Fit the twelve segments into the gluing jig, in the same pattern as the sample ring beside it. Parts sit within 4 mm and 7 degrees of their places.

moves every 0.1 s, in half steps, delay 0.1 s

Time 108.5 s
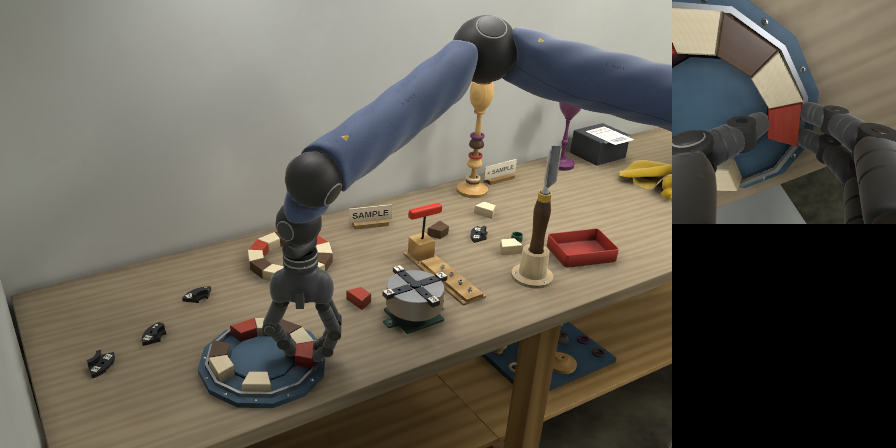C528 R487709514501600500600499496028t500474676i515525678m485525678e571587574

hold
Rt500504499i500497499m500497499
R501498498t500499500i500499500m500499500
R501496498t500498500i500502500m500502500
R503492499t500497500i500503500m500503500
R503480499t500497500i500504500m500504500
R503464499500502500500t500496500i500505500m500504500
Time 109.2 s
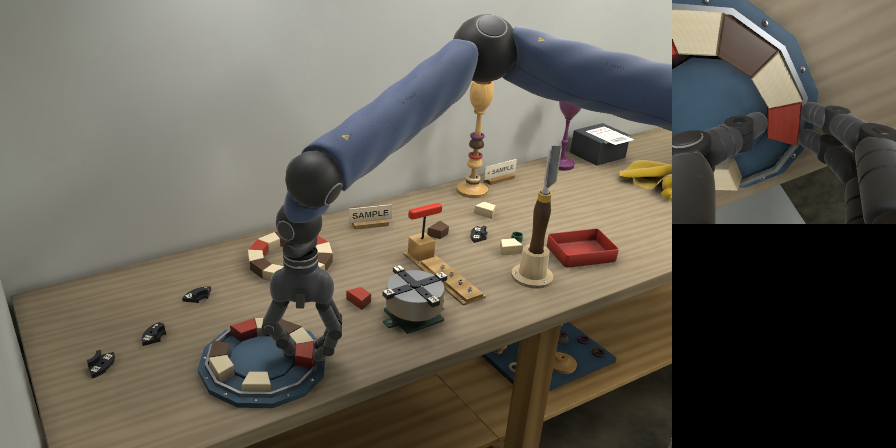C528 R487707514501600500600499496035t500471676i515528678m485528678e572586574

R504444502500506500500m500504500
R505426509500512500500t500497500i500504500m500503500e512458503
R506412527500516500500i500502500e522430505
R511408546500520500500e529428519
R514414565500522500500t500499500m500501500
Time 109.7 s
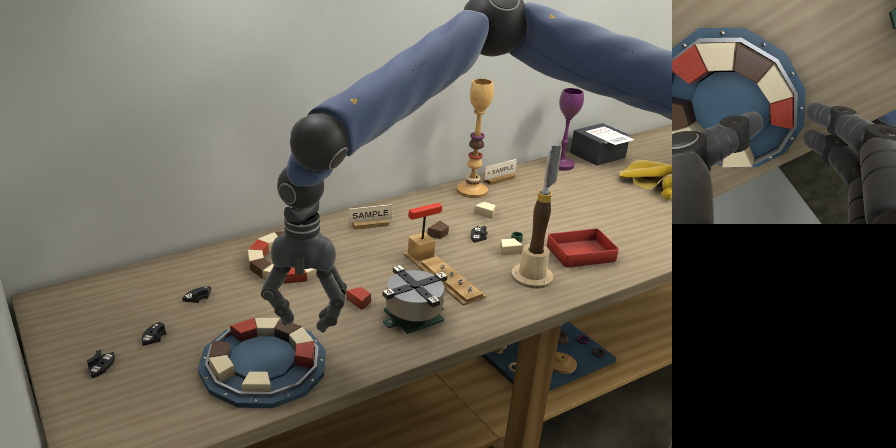C528 R489688520500600500599500485043t500467677i515532678m485532678e577571578

R519428578501520498500e536450544
R521442587501520498500e540446543
R523450593501520498500e541458552
R527460594500522500500e540478565
R530466598500522500500e540488569
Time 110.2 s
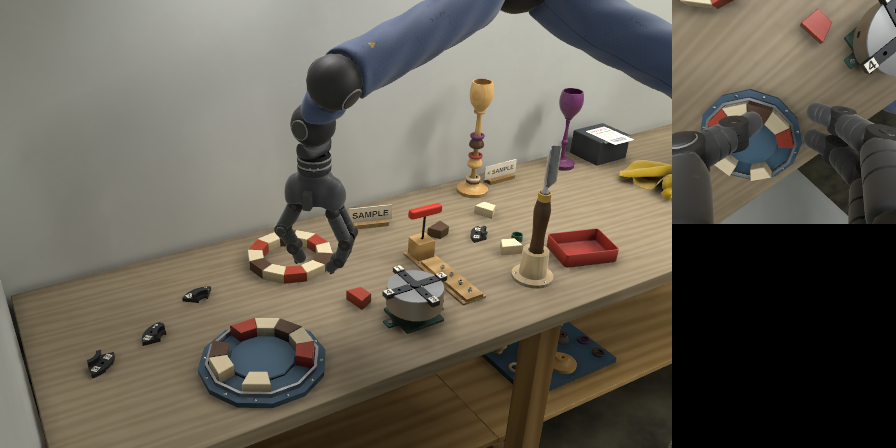C528 R494674541500600500595500468044t500466677i515532678m485532678e587559589

R532470599501520498500e541494568
R536474598501520498500e541494566
R541480596501522498500e545496567
R547484594500520500500e550494567
R553486590500520500500e553498569
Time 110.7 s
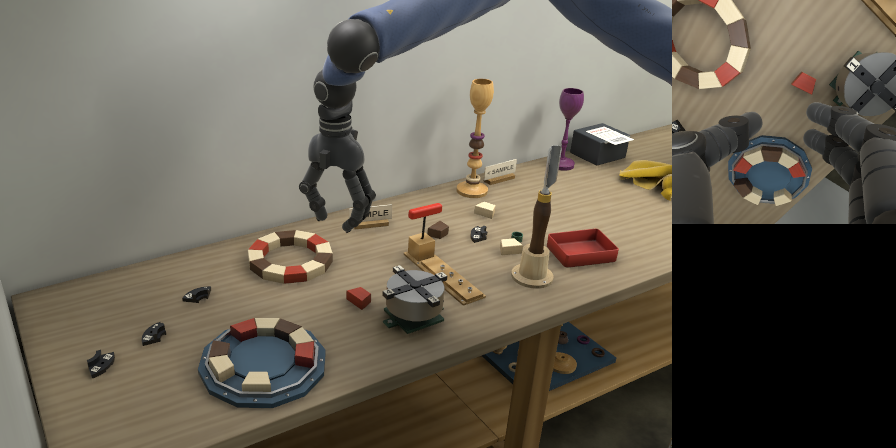C528 R503668568500600500586499449044t500466677i515532678m485532678e600556609

R558488588503520499500
R567494583503522499500e562488559
R571496578501522498500e568476553
R580494571500520500500e573484558
R586496563501520498500e575500565
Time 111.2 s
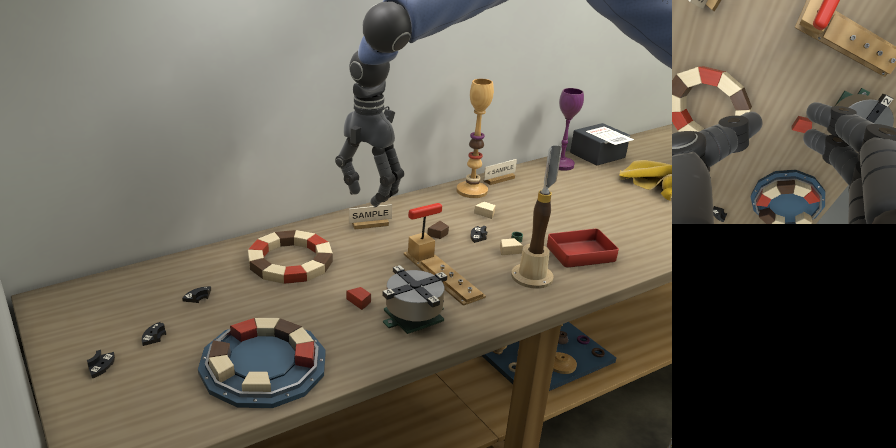C528 R521666591500600500575500434044t500466677i515532678m485532678e618552627

R593502557501520498500e576510567
R594502549501520498500e579510564
R598504540501522498500e582514562
R601508533501522498500e584516558
R603510529501520498500e584518553
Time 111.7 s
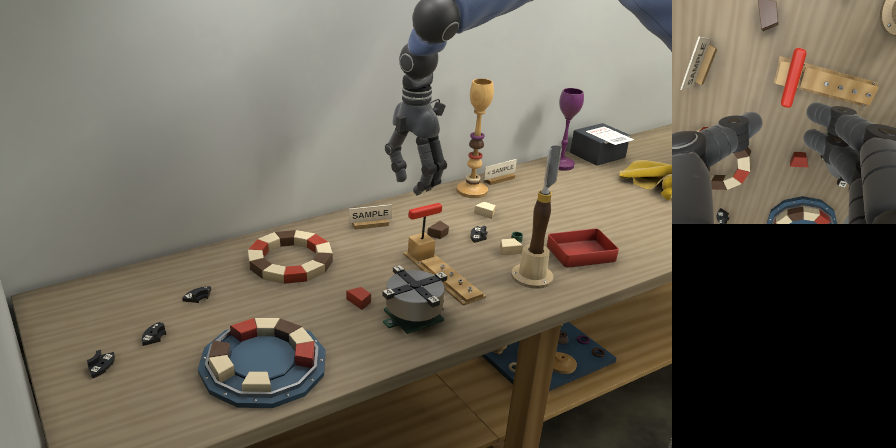C528 R546667605500600500561500420044t500466677i515532678m485532678e641552645

R605514523499520497500e585522552
R606520517499520497500e583526549
R605522515501520498500
R602528511501522498500
R601536508501522498500
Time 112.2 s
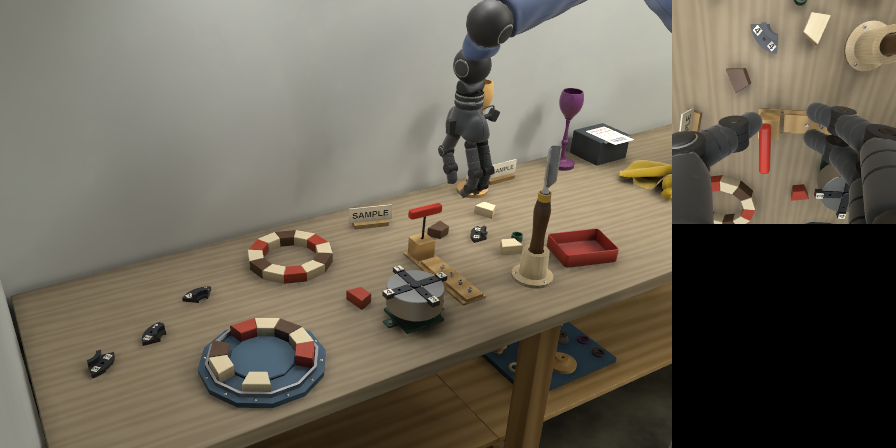C528 R577674611500600500542500409044t500466677i515532678m485532678e669560661

R597544507501520498500e575544539
R592554503498520499500e569546532
R580566502498520499500e557550529
R569576501501520498500e544560530
R548576499501518498500e524566525
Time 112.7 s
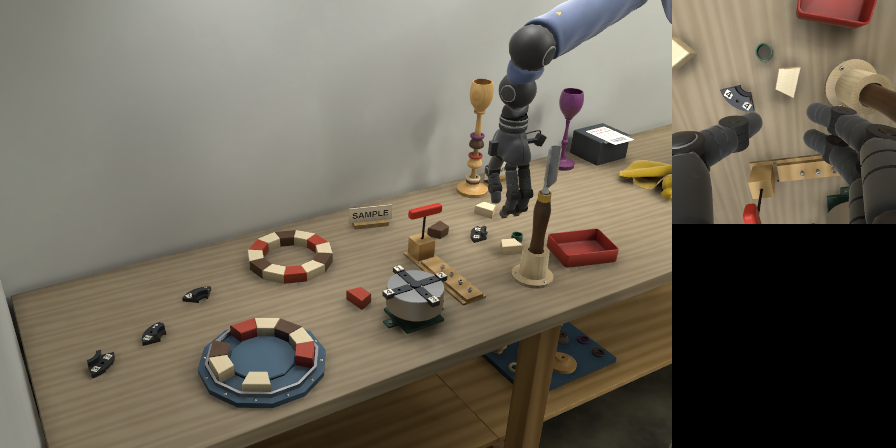C528 R600690613500600500524500403044t500466677i515532678m485532678e685572669

R529570497500516500500
R514552497500512500500
R507534499500508500500
R503516497
hold
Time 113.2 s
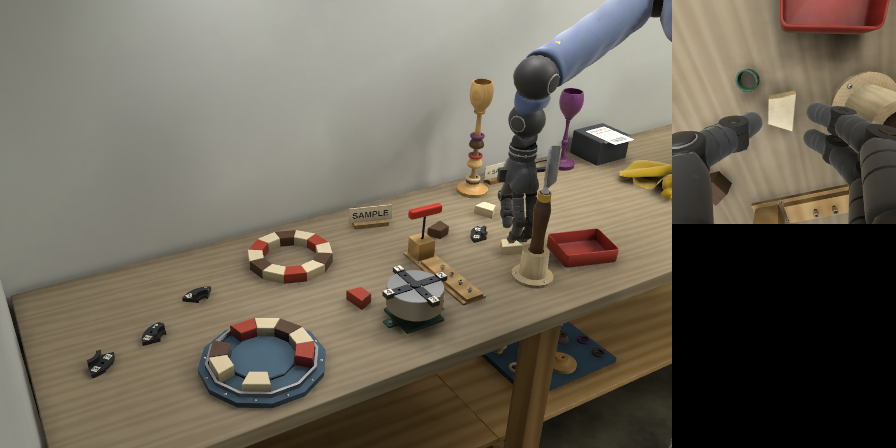C528 R604703613500600500515500401044t500466677i515532678m485532678e686581672

hold
R501496498
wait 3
R499496497
hold
hold
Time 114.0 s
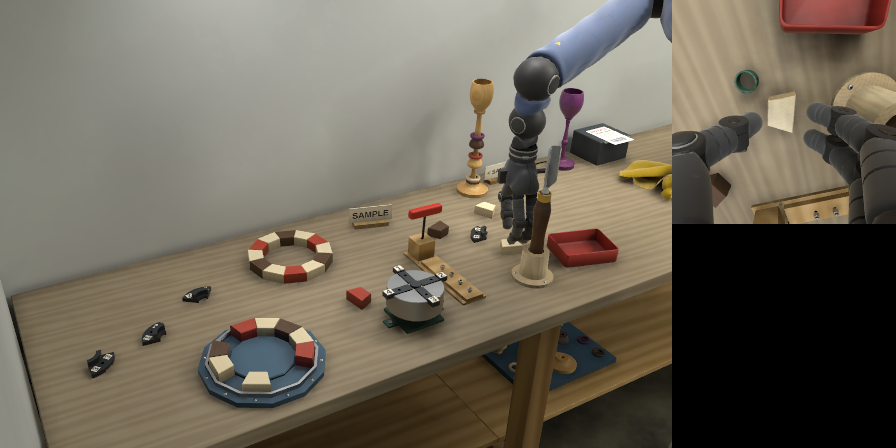C528 R604703613500600500515500401044t500466677i515532678m485532678e686581672

hold
R503510499
R501524503
R501530503t500503499i500497499m500498499
R500528500t500503500i500496500m500497500
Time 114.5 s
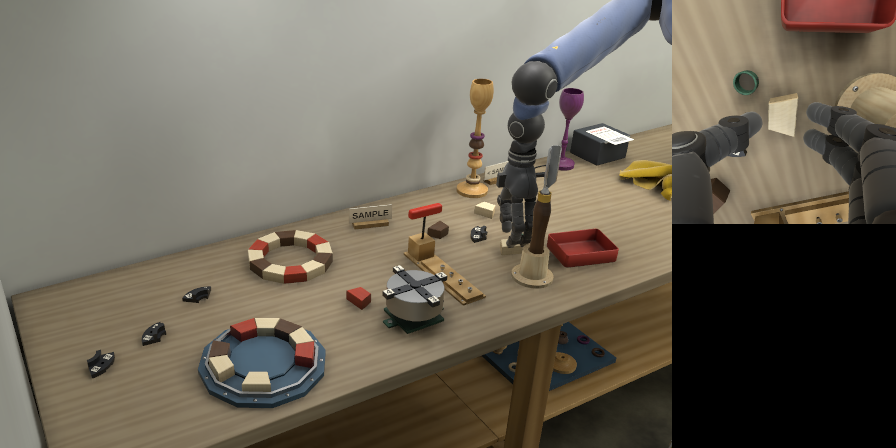C528 R604708614501600500515500401043t500466676i515532678m485532678e685584672

R501520498t500511500i500489500m500489500
R501512498t500502500i500499500m500499500e501506503
Rt500502500i500498500m500499500
Rt500501500i500499500m500499500
Rt500505499i500495499m500496499
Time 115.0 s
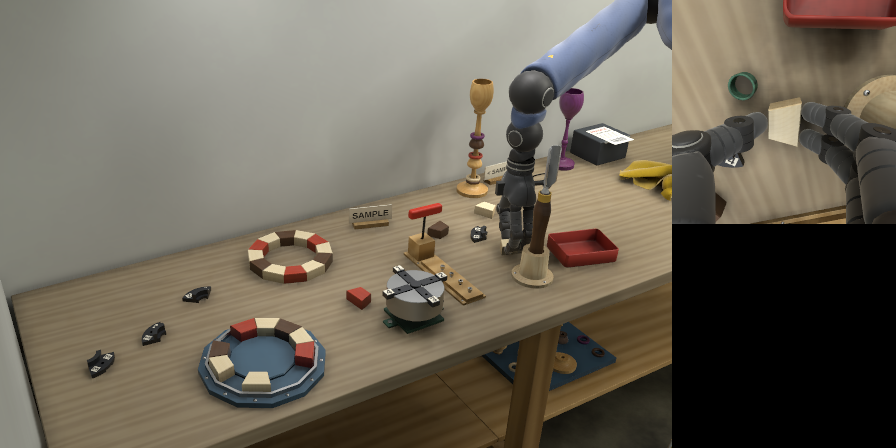C528 R604711614500600500515500401032t500472676i515526678m485527678e684585672

Rt500508498i500493499m500493499
Rt500508498
hold
R502494496i500494498m500494499
R502478496
R499460497500498500500
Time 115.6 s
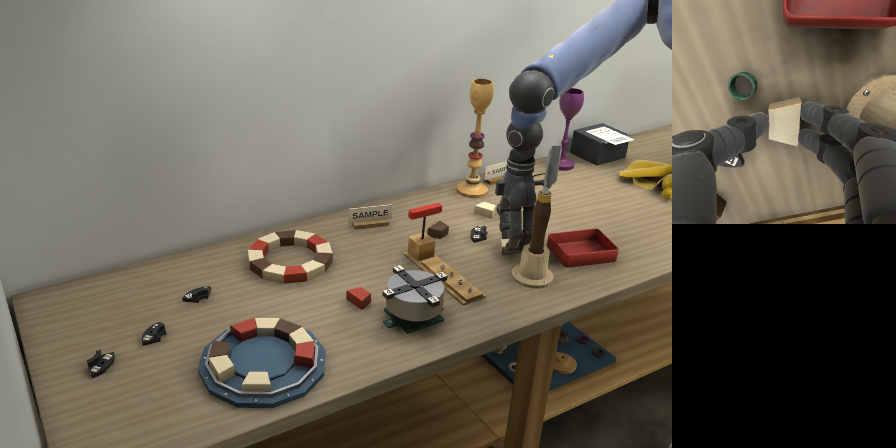C528 R604711614500600500515500401029t500474676i515525678m485526678e685584672

R494440498500494500500
R489424495500492500500e512466492
R475410493502490501500e499456487
R457404493503488499500e480448481
R439412489501488498500e464448478
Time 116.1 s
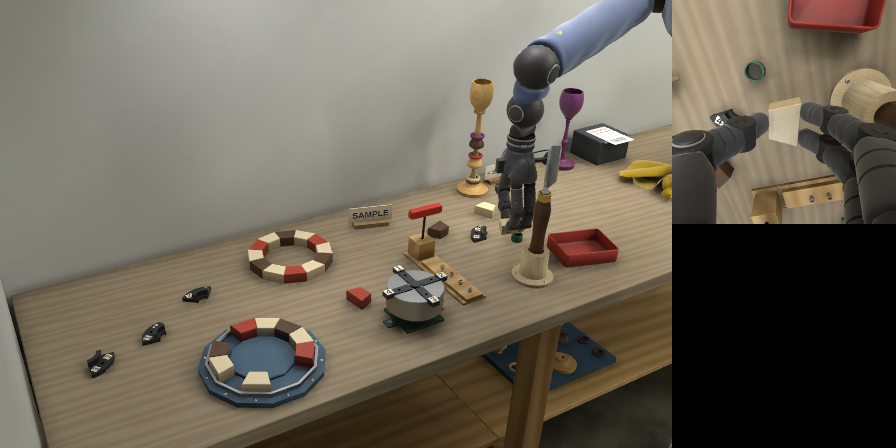C528 R600692613499600500522500402029t500474676i515525678m485525678e685574669

R428420486500488500500e451450472
R418432484500488500500e440456472
R411440484500488500500e433460469
R406450481500488500500e426462464
R404458480500488500500
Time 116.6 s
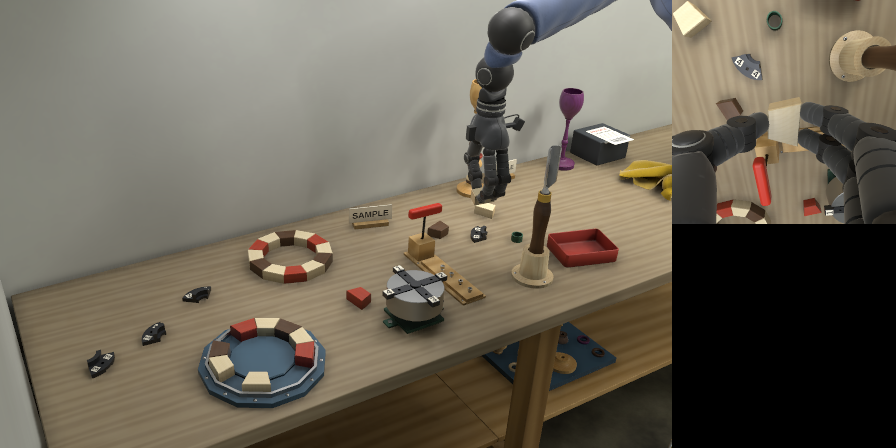C528 R581675611500600500532500405029t500474676i515525678m485525678e671563663

R401464477500488500500
R401468473501488503500
R400474468501488503500e416482453
R402478464501490503500e415482448
R403482458502490501500e414488446
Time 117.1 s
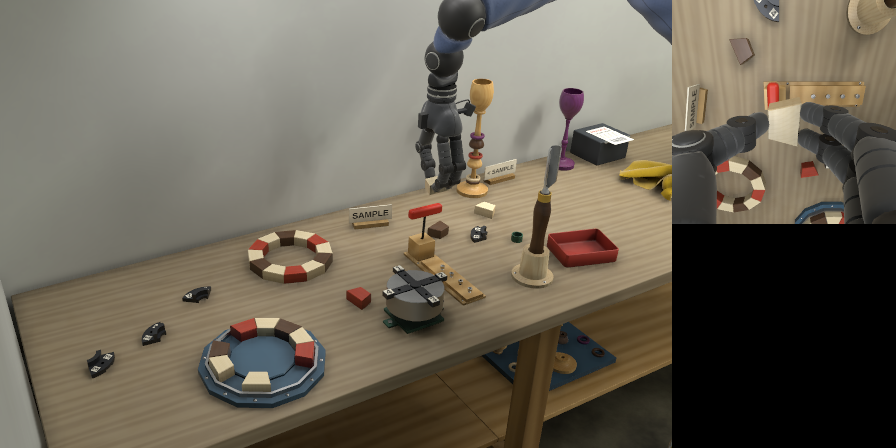C528 R551666604501600500543499410029t500474676i515525678m485525678e644554647

R404486454501488503500e415494444
R407490449499488502500e416498442
R410490442499488502500e418500438
R413492434501488503500e417502434
R418496428501488503500e421506431
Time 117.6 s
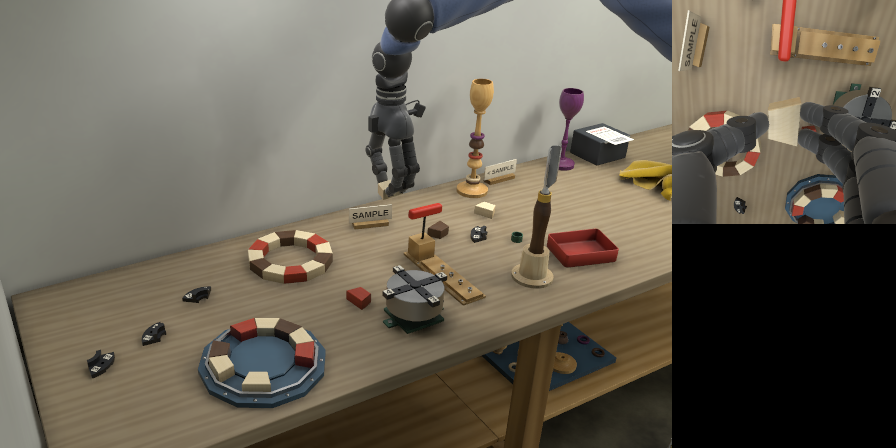C528 R525663591501600499552499415029t500474676i515525678m485525678e621552630

R425498422501488503500e425508431
R431498418499488502500e429508428
R438500412499488502500
R444504406501488503500
R452506403502488501500
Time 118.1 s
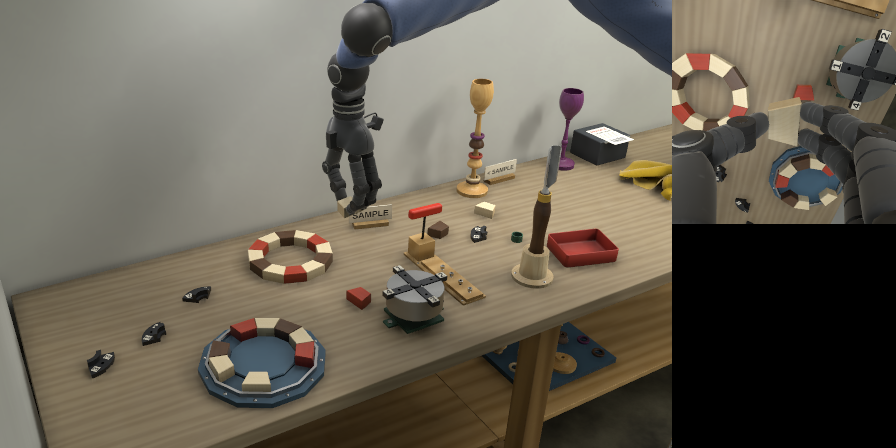C528 R507663572501600499561499421029t500474676i515525678m485525678e606552614

R456508400500488500500
R461512398499488502500e446516427
R465516400499488502500e451516427
R469518400499488502500e454518426
R473524397499488502500
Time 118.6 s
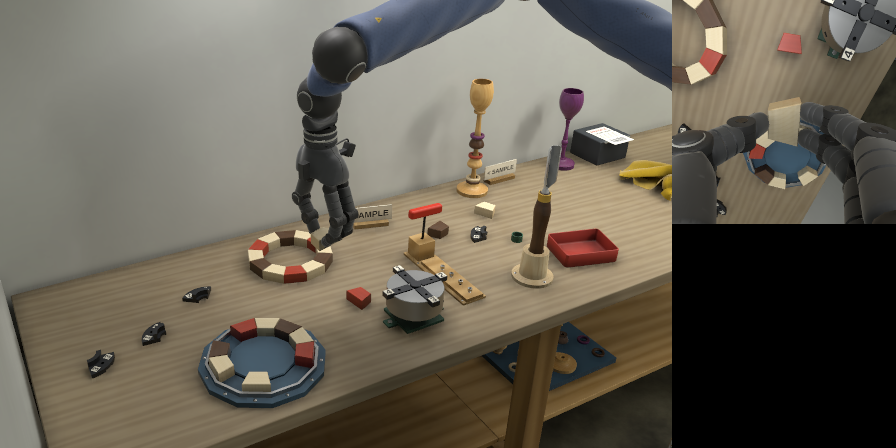C528 R494667544501600500570499429029t500474676i515525678m485525678e589556590

R476530398499488502500
R478536399499488502500
R479542402500488500500
R483552408500488500500
R485566418501488503500
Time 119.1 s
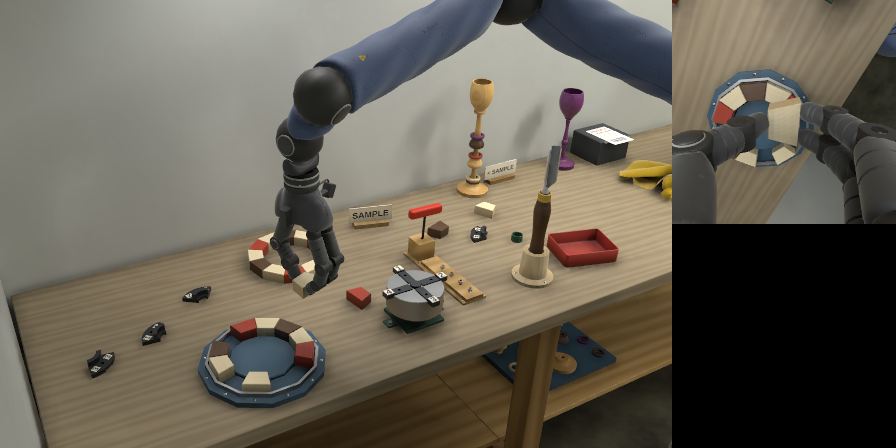C528 R487678517501600500578499437029t500474676i515525678m485525678e578565570

R488574432501488503500e468550447
R493576449499490502500e474550460
R496570470499492502500
R500554485499494502500
R501534494499496502500
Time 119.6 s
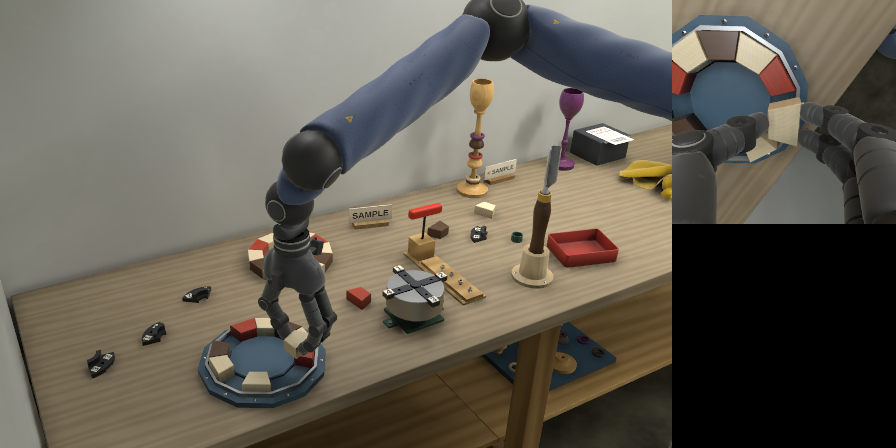C528 R484696504501600500583499444029t500474676i515525678m485525678e572574561

R502516496
R503502499500498500500
hold
hold
hold
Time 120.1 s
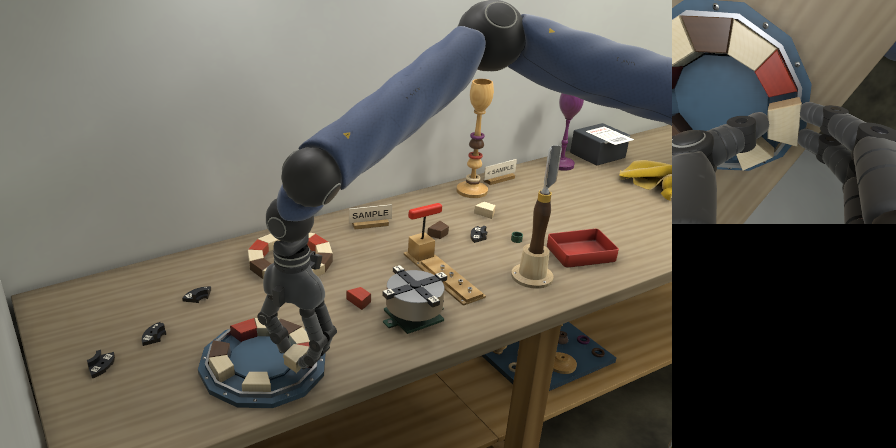C528 R484701503501600500584499446029t500474676i515525678m485525678e571577561

hold
hold
R503498499
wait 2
R502504501500502500500
R502510501
R501516498
R501518498
R502518501
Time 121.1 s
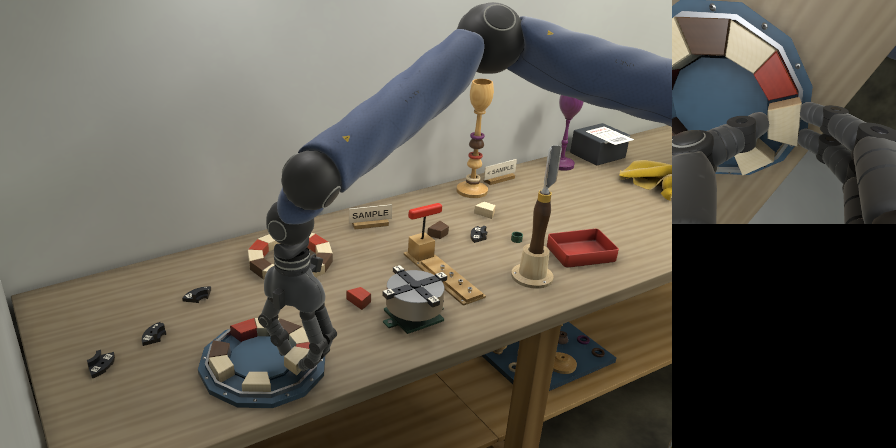C528 R484704503501600500584499446029t500474676i515525678m485525678e570580561

R501514503
R501512503
R502510501
R503510499
R503510499
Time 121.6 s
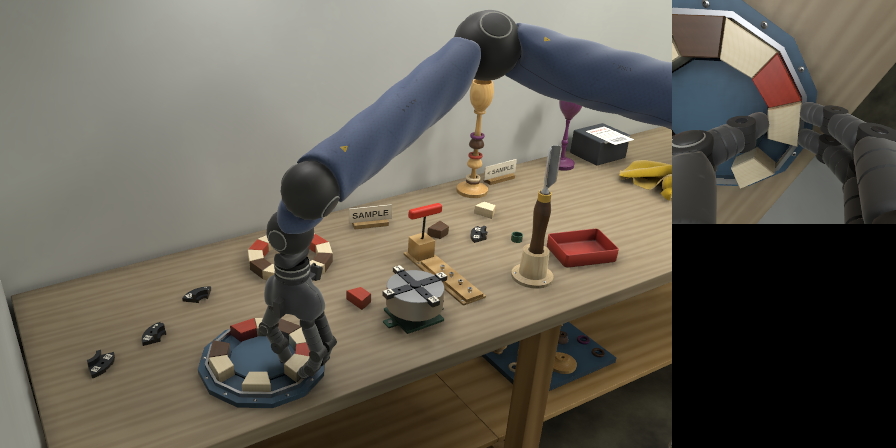C528 R484708504501600500584499446029t500474676i515525678m485525678e570582562

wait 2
Rt500504499i500498500m500497499
R501500498t500501500i500500501m500500501
R501498498t500498500i500502500m500502500
R501494498t500497500i500503500m500503500
R503482499t500496499i500504499m500504499
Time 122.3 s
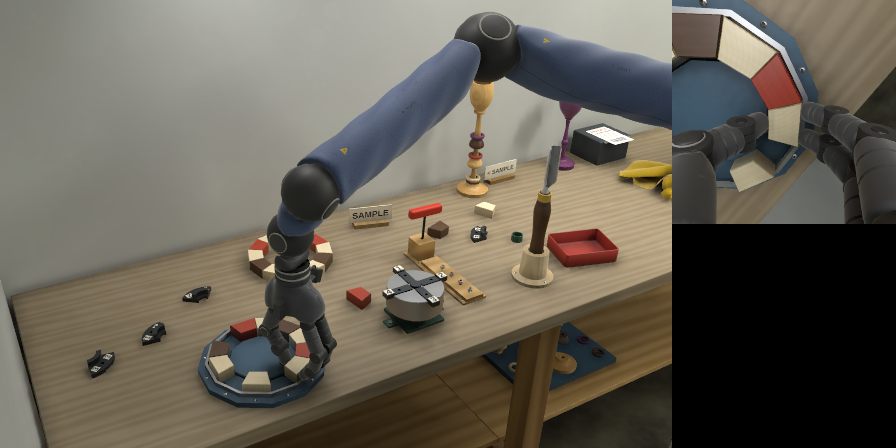C528 R484708504501600500584499446032t500472677i515526678m485527678e570583562

R504466500t500495500i500505500m500504500
R514446508500494500500
R527434518500486500500t500497500i500503500m500503500e520448524
R549434538500478500500t500498500i500502500e531438550
R569444552500474500500e539440571
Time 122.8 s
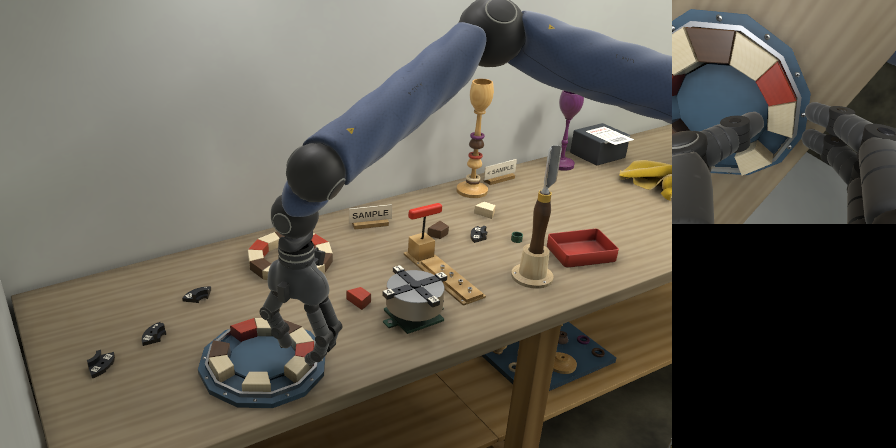C528 R487699506500600500586500450041t500467676i515531678m485531678e573575566

R580458563500474500500e544450584
R585468567501474498500e547458583
R585476567499474497500e550462582
R585480567499474497500
R584484569501474498500
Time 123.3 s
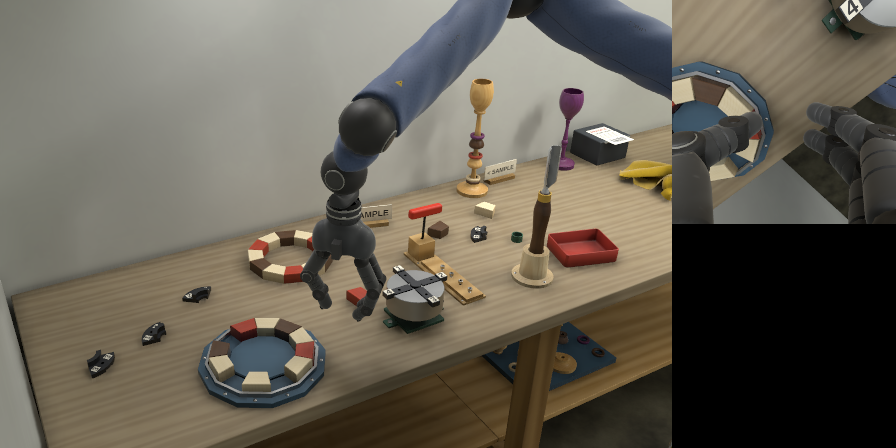C528 R507688522499600500596501472044t500466676i515532678m485532678e586559588

R583486570501474498500
R580490571502474496500
R580490573502476496500e558478568
R577492574501476498500e562478568
R576492576499474497500e568482570
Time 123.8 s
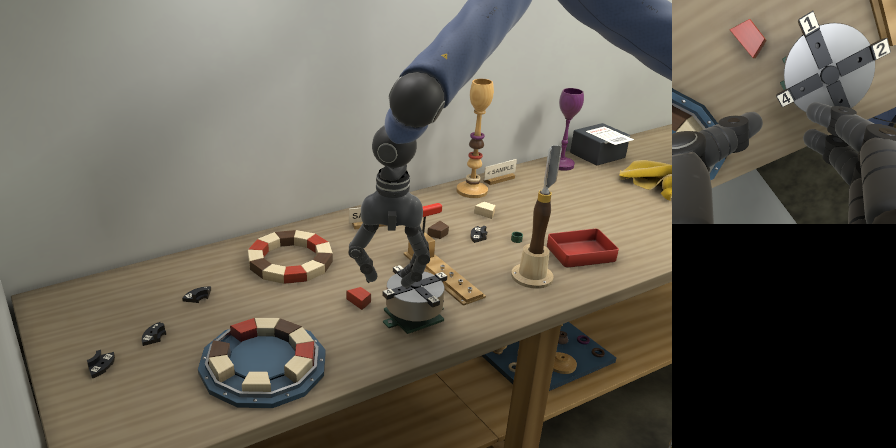C528 R531685544500600500600500498044t500466676i515532678m485532678e606550613

R575496578499474497500e568488569
R573496579501474498500
R570496580501474498500
R569496582501474498500
R567498583501474498500e576526581
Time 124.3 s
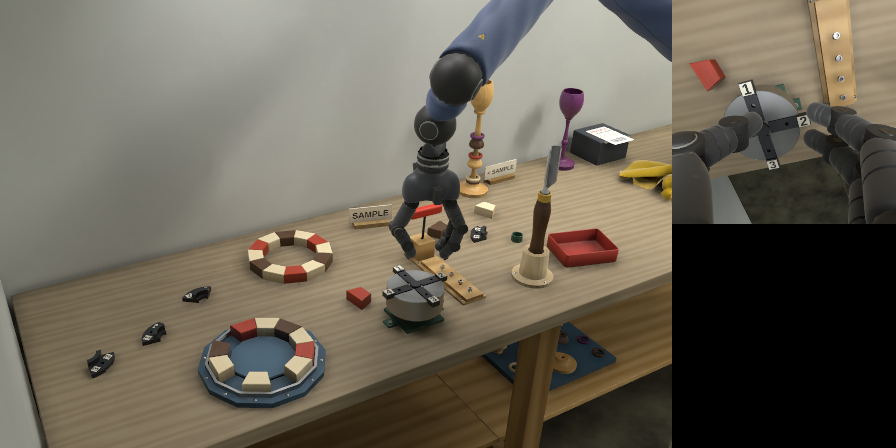C528 R551684566500600500598500522044t500466676i515532678m485532678e627547631

R563498586503474499500e577532579
R560500589503476499500e580540578
R558498588504476500500e580542573
R558500588511474500500
R554500588518472503500
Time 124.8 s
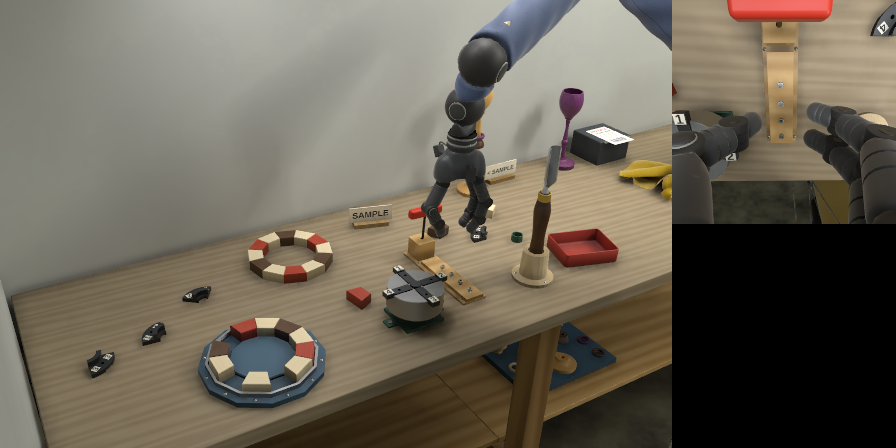C528 R568685590499600501590500545044t500466676i515532678m485532678e649556651

R551500589524472506500
R550502591525474507500e565500526
R549504593525474508500e572506529
R547506594522472509500e580518532
R546508596522472509500e592530539
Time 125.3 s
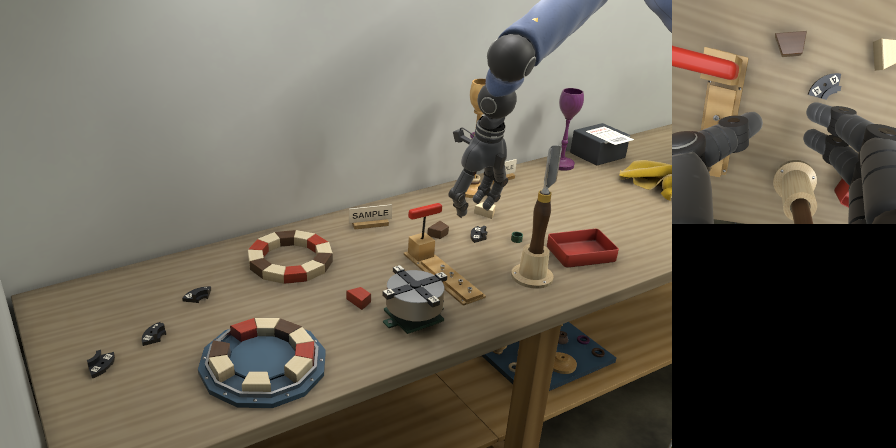C528 R580686613492598518577495564044t500466676i515532678m485532678e664556657

R544512595521474511500e603546544
R540514594520474513500e612558544
R539516591520474513500e621572543
R536520583519476512500e621580537
R532524573516478513500e620590530
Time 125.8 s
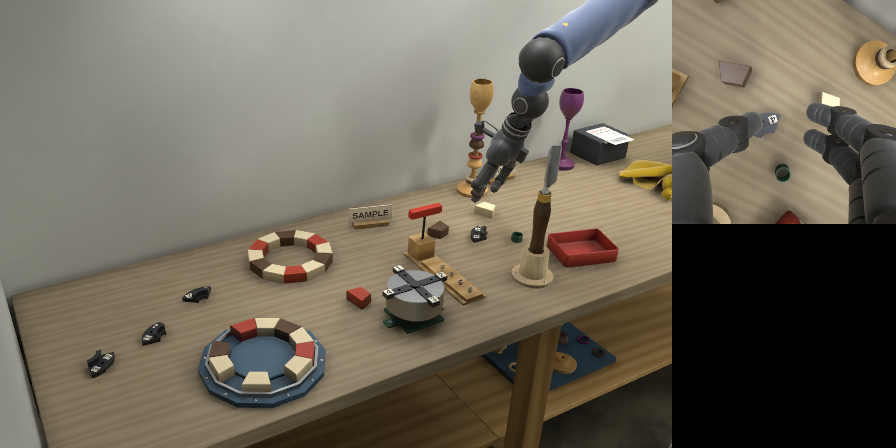C528 R591690639476592530559489580044t500466676i515532678m485532678e693569668

R526528566516480513500e620600525
R524536560514482513500e618606518
R519542547512482512500
R512536529509486510500e587598505
R505526513507492509500e563576501
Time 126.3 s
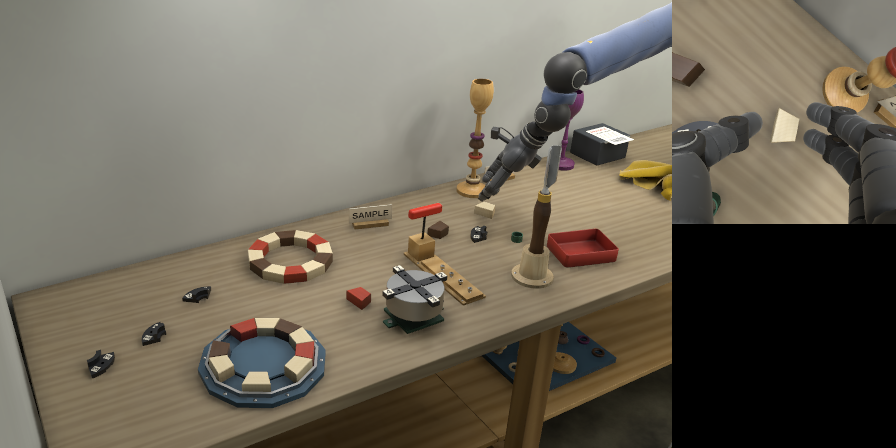C528 R598699656461585535545484588044t500466676i515532678m485532678e723593674

R503512503e538542499
R501502498e518520499
R499496497500500500500
hold
hold
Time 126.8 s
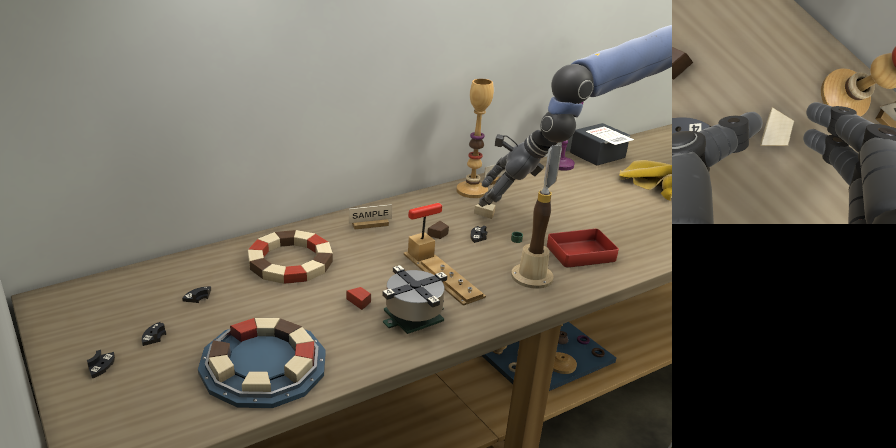C528 R599703659456582536542483589044t500466676i515532678m485532678e730601674

hold
hold
R498496495
R499496493
hold
hold
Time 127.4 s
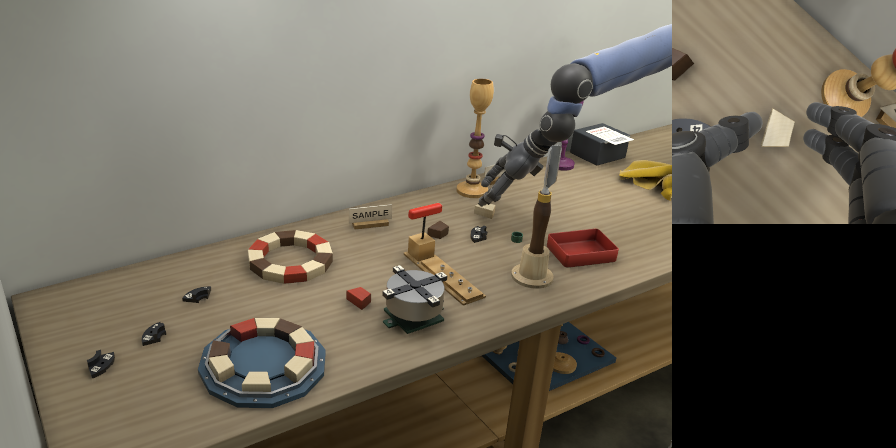C528 R599703658456582536542483589044t500466676i515532678m485532678e729601674

R498510499500498500500e511522500
R497524501502496501500e513534501
R499530502t500503500i500497500m500498500e515534500
R500526500m500497500e513530499
R499518497499500502500t500511500i500489500m500489500e511524500
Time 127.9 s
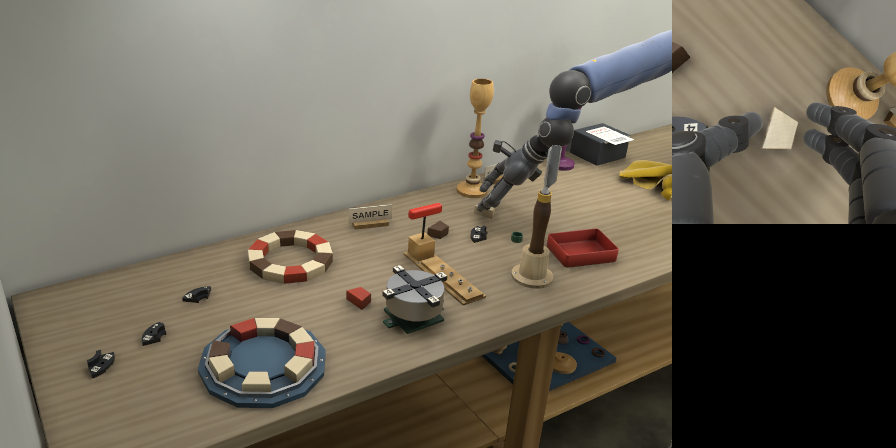C528 R598708659456582536540482590043t500466676i515532678m485532678e730605675

R499510497t500502500i500498500m500498500e511522500
Rt500505499i500496499m500496499
Rt500504500i500496500m500495500
Rt500503500i500497500m500497500
Rt500504499i500496499m500496499
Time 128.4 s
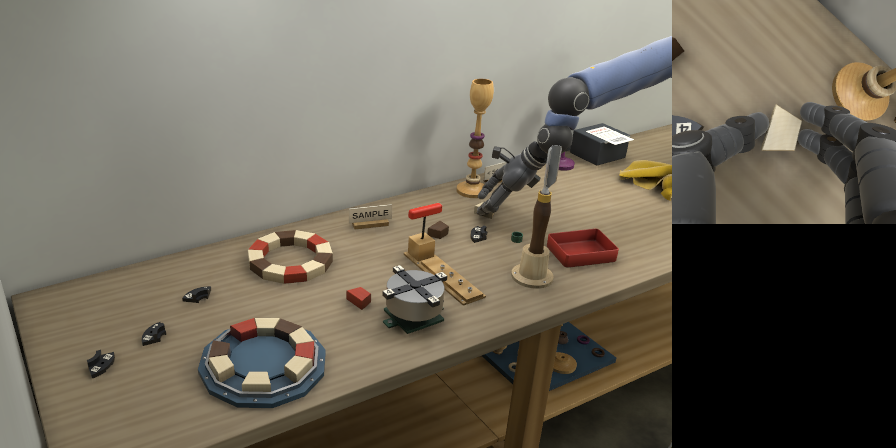C528 R598711659455582536541483590029t500474676i515525678m485526678e730608675

Rt500507497i500496498m500494498
Rt500506498
R502494496t500506498i500496499m500493498
R502480496
R499460497500502500500
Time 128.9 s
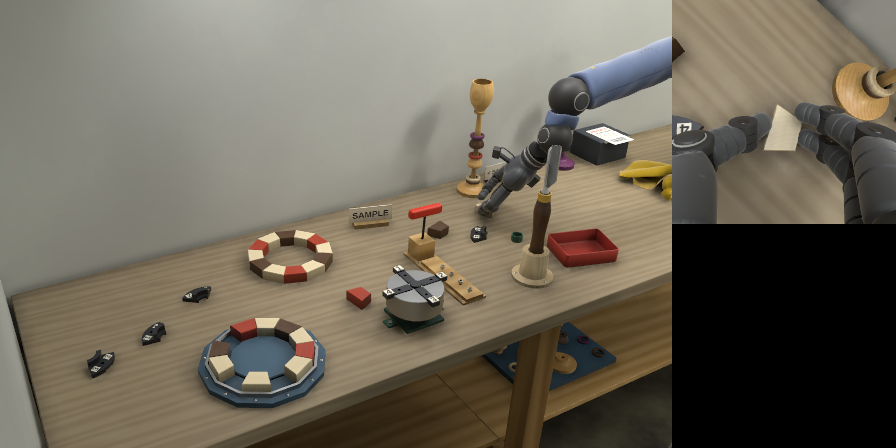C528 R598711659455582536541483590024t500476676i515520676m485525678e730608675

R493440497500510500500
R483430495501520498500
R461426490501526498500
R443428486501526498500
R430438485501526498500
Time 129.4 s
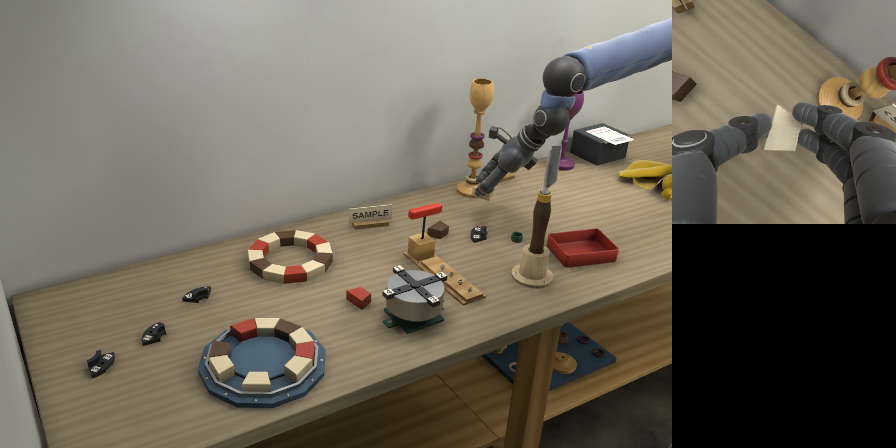C528 R592695658460582541553484583023t500476676i515518676m485525678e712595675

R425452483503528499500
R419462481503528499500
R416470477501526498500
R416476473500526500500e361448460
R414482467502526501500
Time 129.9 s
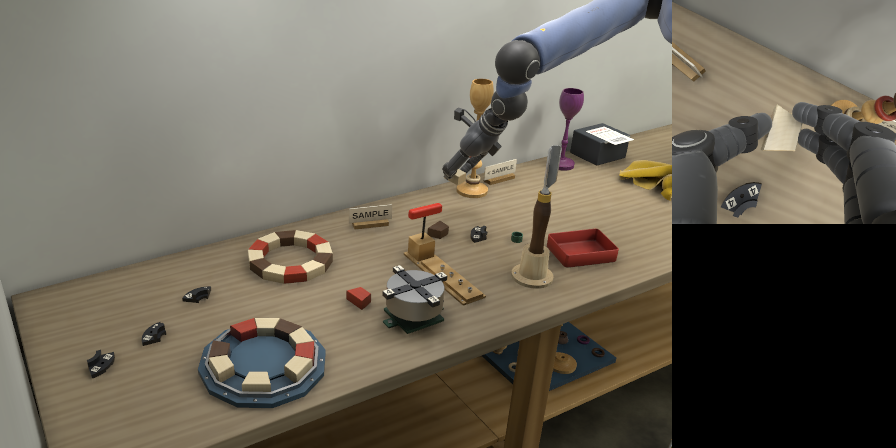C528 R571684654472582549571483568023t500476676i515518676m485525678e674578668

R412484462502526501500
R417490456500526500500e365462435
R425494452500526500500e373454426
R428492445502526501500e379454417
R434494437502526501500e382462410
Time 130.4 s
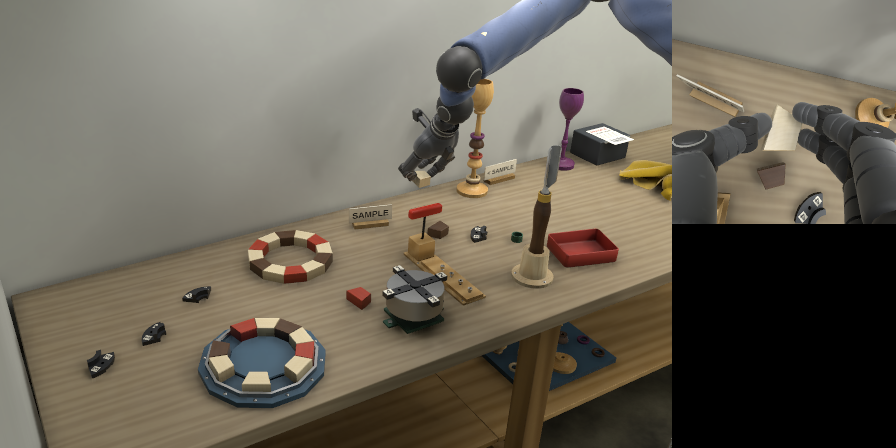C528 R551682645484582554585483551023t500476676i515518676m485525678e644568654

R435496429500526500500e385466403
R437498423500526500500e389472398
R442500418500528500500e394478391
R446500412500528500500e398486387
R450502409500530500500e406490384
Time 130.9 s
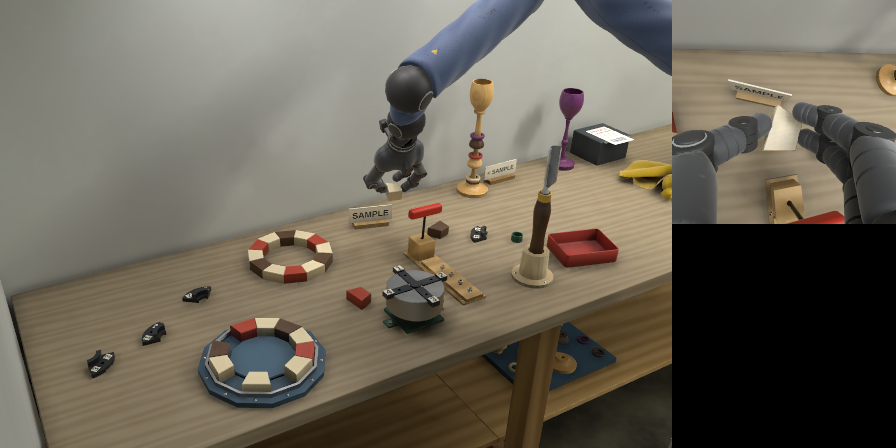C528 R533683627498582557595483528023t500476676i515518676m485525678e614558627

R453506406500530500500e412498381
R458510410500528500500e423502384
R469516426500522500500e437500393
R479516447500516500500e455498413
R490508474499508502500e477500453
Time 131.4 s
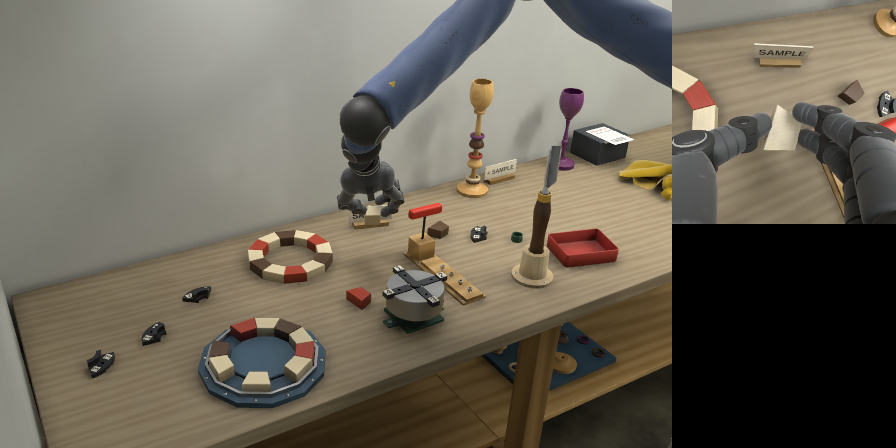C528 R521686602514582556598482501023t500476676i515518676m485525678e590555591

R499500493
hold
R503496499500500500500
hold
B501504499
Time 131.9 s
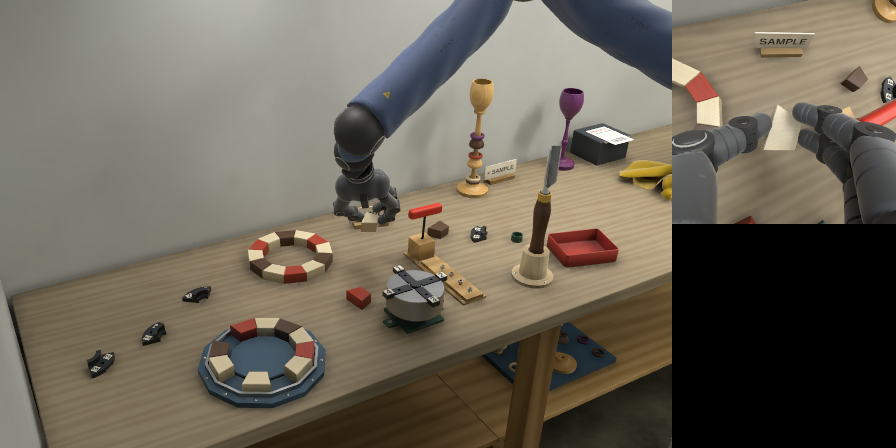C528 R520687601515582555599483499023t500476676i515518676m485525678e590554590

Rt500505499m500492497 B502511497
B504518495
B505524493
B506530491
B508537490
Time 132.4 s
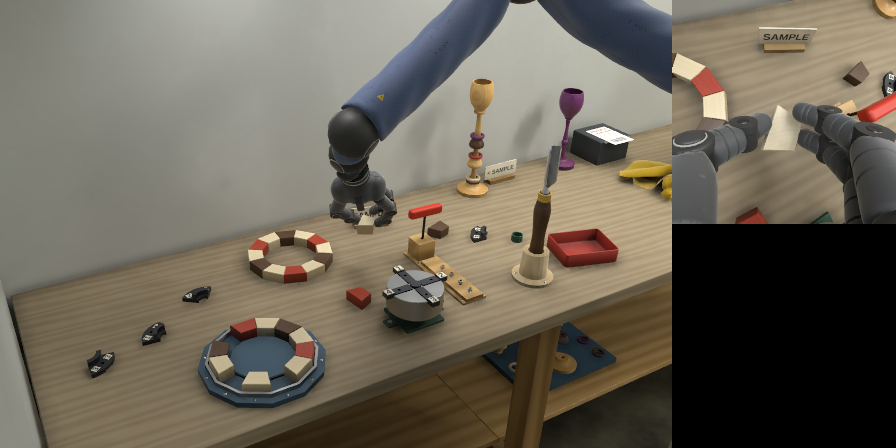C528 R517687596516582555598483497023t500476676i515518676m485525677e586554583

B509543489
B510548487
B512553486
B513558485
B513562483
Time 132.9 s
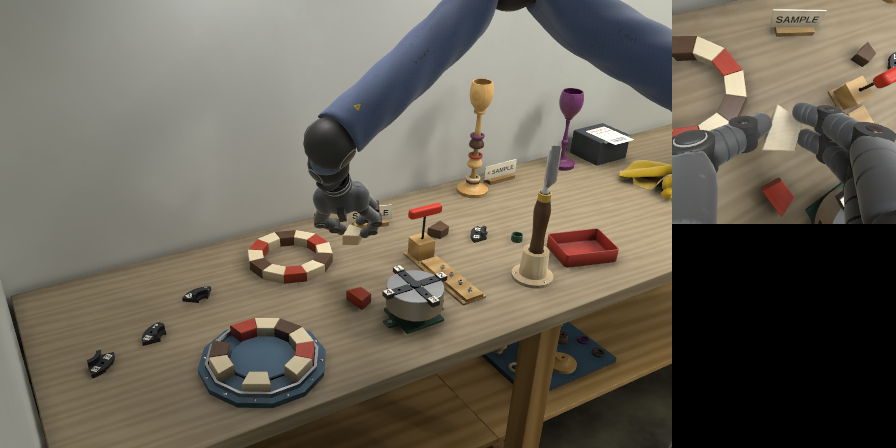C528 R509687585518582554598483493023t500476676i515518676m485525677e578554570

B514565482
R502496496 B515568482
B516570482
B516571481
B516572481
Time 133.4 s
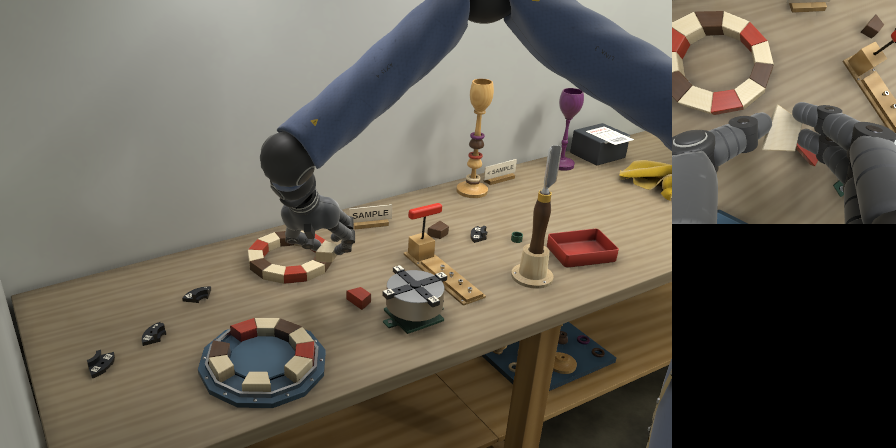C528 R494687566522582553598483486023t500476676i515518676m485525677e559554545

B516573481
B516572481
B515570481
B515568482
B515567482
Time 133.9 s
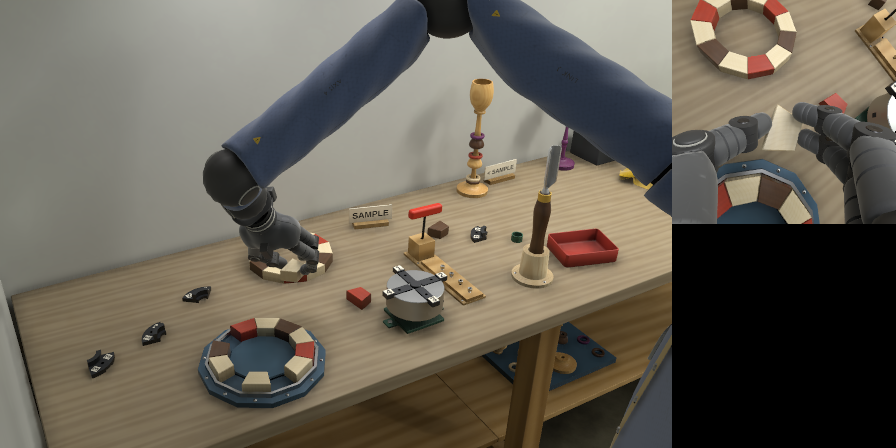C528 R478687549526582551596483479023t500476676i515518676m485525677e542554523

B514564483
B513559484
B512555485
B511551487
B510545488
